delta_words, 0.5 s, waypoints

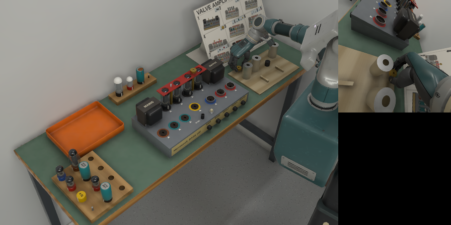R 319 1147 1457, 1 100 0, -92 1 -39, 18, tips 15 29 124, 24 62 126, 6 63 125, -10 40 62, -21 40 56. Base. Camera 1175, 0 70 71, 100 0 0

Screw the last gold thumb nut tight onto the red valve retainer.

R left 34 up 95 near 30 tipaway 0 close 15t501511497i499493498m500494498r500501495l500501496 B500500500
